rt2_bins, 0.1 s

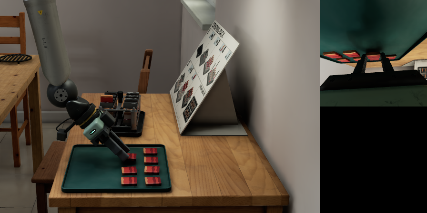R 581 -117 30, 69 -4 -72, 3 100 -3, 37. Base. Camera 600 -1338 564, 6 95 -31, 100 -5 2

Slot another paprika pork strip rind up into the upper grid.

0 128 131 134 120 136 135 173 128 128 128
